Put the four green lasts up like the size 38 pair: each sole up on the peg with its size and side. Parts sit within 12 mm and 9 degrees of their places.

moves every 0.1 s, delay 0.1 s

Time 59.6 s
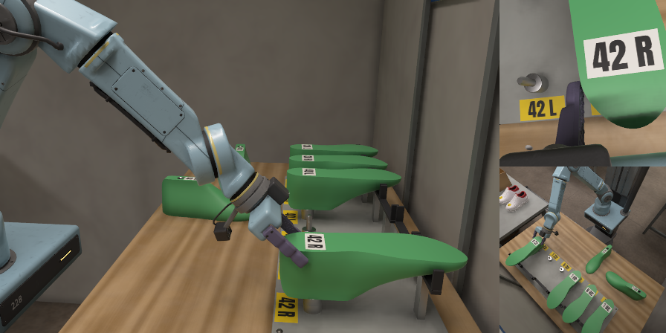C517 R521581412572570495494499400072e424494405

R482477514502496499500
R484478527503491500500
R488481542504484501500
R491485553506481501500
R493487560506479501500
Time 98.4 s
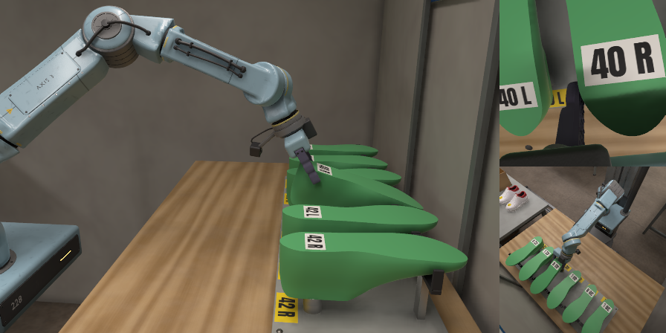C517 R535571471549587498493501400064e432504481

hold
R499501500500500500500
R499503500500499499500
R498504500500500497500
R498504500500500497500
R498503500499500497500
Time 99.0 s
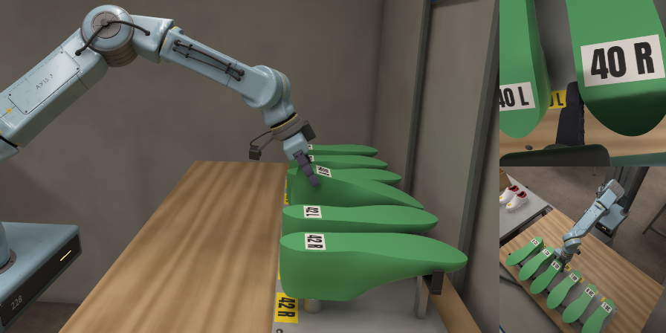C517 R535573471552586498494501400064e432503481

R498504500499500497500
R498504500500500497500
R497503500500500497500
R497503500499500498500
R497503500499500498500
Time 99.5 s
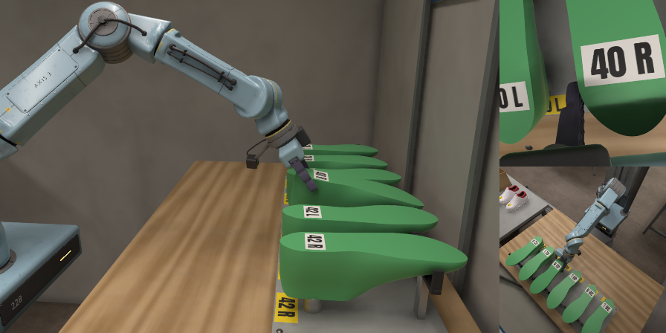C517 R534575471557582497494501400064e430502481

R497504500500500497500
R497504500500500497500
R497505501499500497500
R498505501499500497500
R498504500500500497500
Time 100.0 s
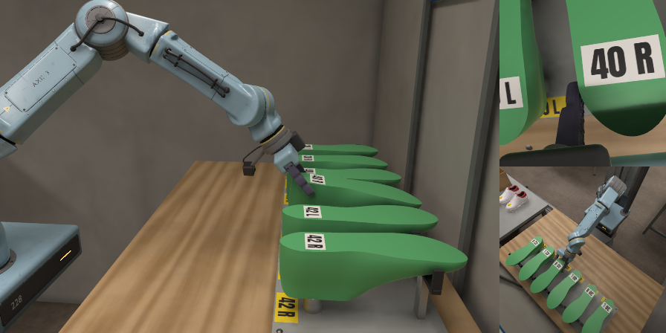C517 R533578471562578496494500400064e429500481

R498504500500500497500
R498504500500500497500
R498504500500500497500
R498504500500500498500
R498504500500500498500
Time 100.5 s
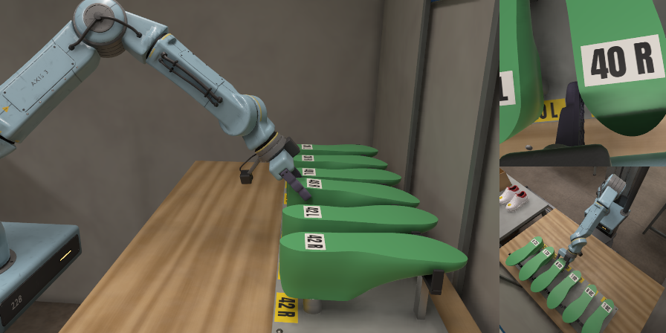C517 R532580471567574496493500400064e428499479

R498505500500500498500
R498505500500500498500
R497505500500500498500
R497505500499500498500
R498503500500500498500
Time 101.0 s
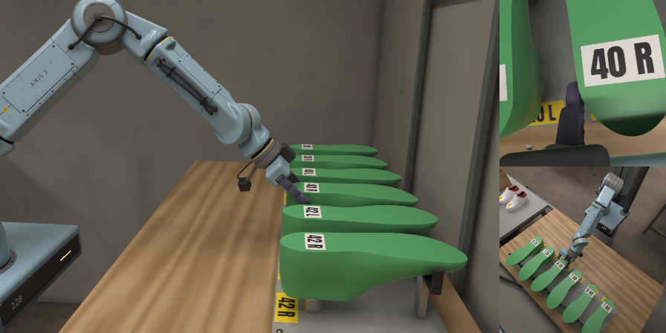C517 R531583471571570495493500400064e429498476

R499501500500500499500
hold
R499501501
hold
R499498500501500499500
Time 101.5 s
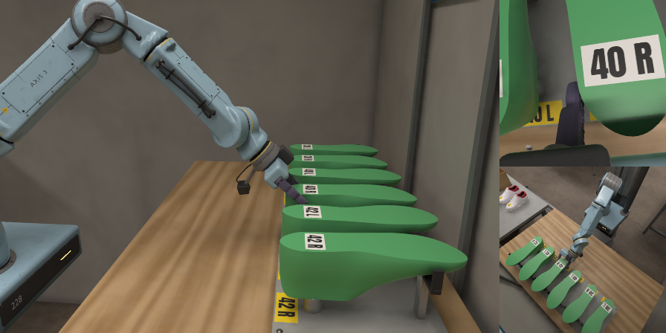C517 R530584471572569495494499400064e429498475

hold
hold
hold
R499498500501500499500
hold
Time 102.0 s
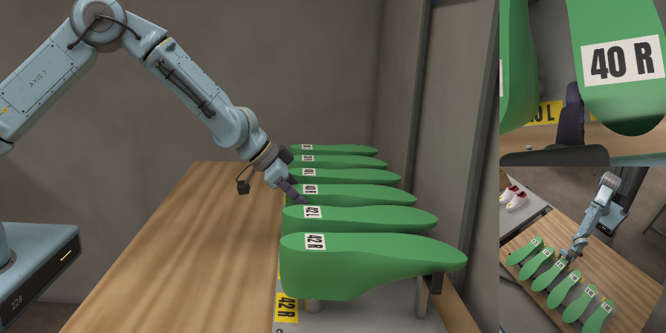C517 R530584471572569496494500400064e429497473

hold
hold
R500500501499500500510
hold
hold
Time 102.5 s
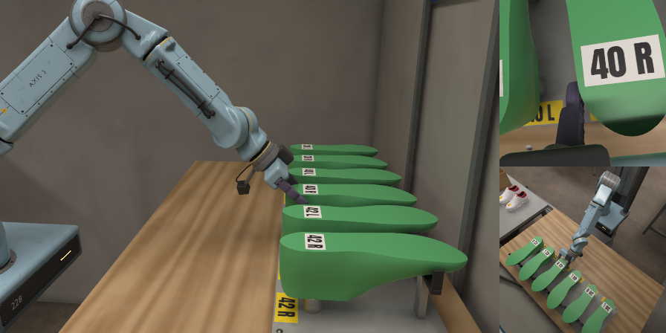C517 R530583471572569496494500400065e430497473

hold
hold
R499501499499501501500
R497500500
R493495501
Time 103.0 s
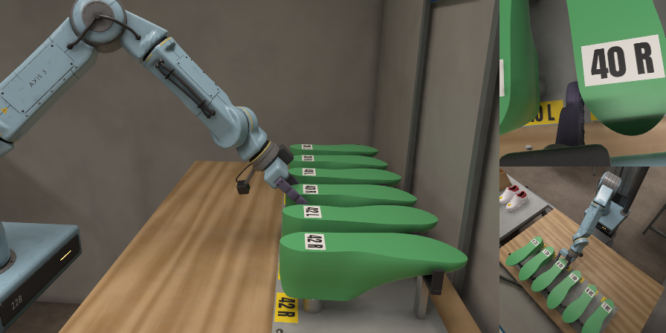C517 R530583471572569495494500400072e429497474

R490487501
R484480503
R480476503
R476473503
R473471504
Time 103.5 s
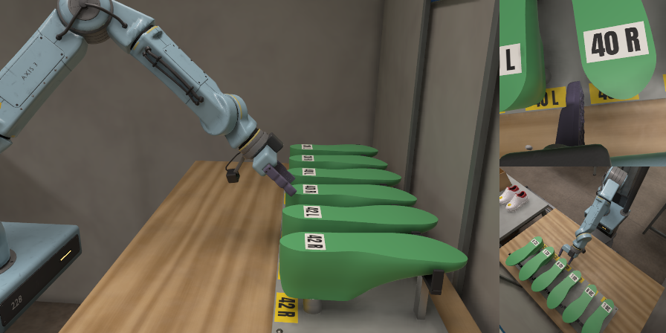C517 R523576472572569495494499400072e421491477

R471470504
R469469503
R471472503
R476477503
R485485502
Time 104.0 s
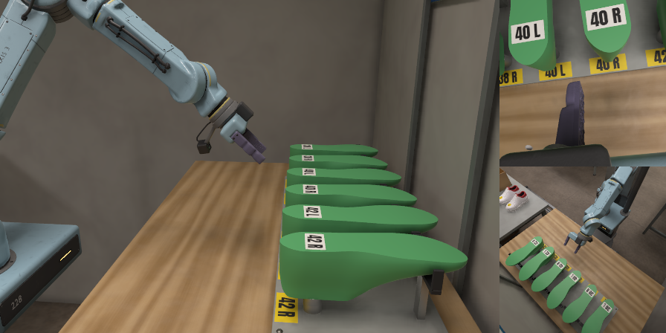C517 R507560474572569495494499400072e401481481

R492492501
R497497500
hold
hold
hold
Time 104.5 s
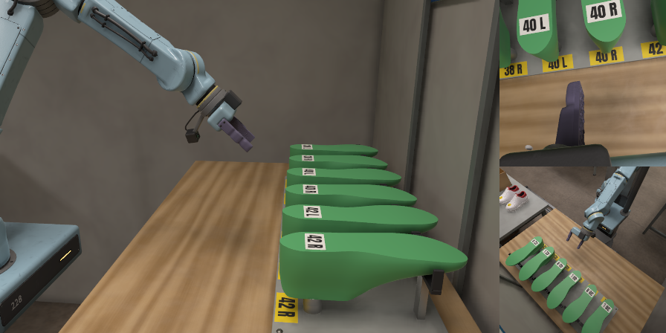C517 R503555475572569495494499400072e395479482

hold
hold
hold
hold
hold
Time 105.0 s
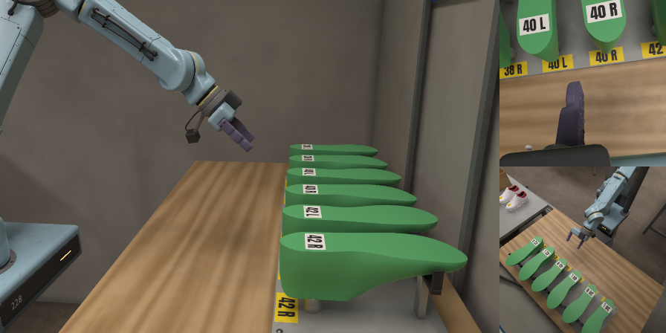C517 R503555475572569495494499400072e395480482

hold
hold
hold
hold
hold
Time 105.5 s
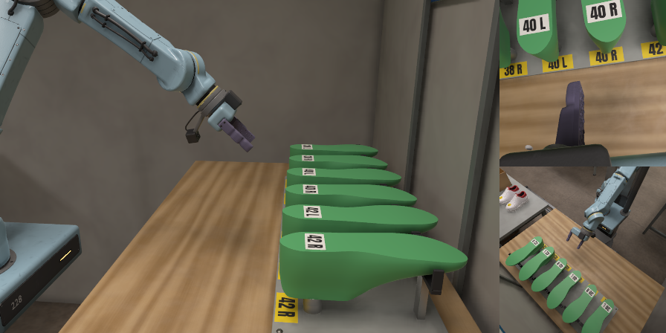C517 R503555475572569495494499400072e395480482

done
